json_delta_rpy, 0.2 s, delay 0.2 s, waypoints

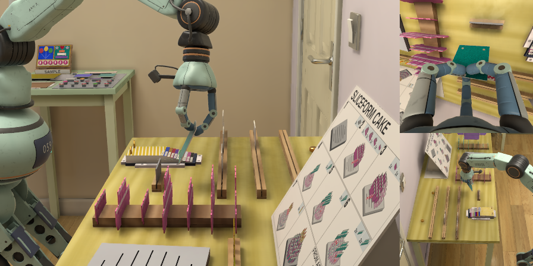R 521 -393 134, -6 -27 -96, 45 85 -27, 2, tips 0 -10 133, 9 3 133, -7 4 143. Base. Camera 602 -1570 463, -5 96 -27, 100 5 -2

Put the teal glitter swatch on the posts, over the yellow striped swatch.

{"arm": {"position": {"x": -32.4, "y": 48.5, "z": -10.0}, "rotation": {"roll": -0.8, "pitch": 17.1, "yaw": -1.9}, "grip": 0.00, "thumb": {"thumb_x": 0.0, "thumb_y": 0.4, "thumb_z": -0.1}, "index": {"index_x": -0.9, "index_y": 0.9, "index_z": 0.0}, "middle": {"middle_x": 7.9, "middle_y": -3.7, "middle_z": -4.6}}, "base": {"forward": 0.1, "left": -0.1, "turn_left": 0.0}}
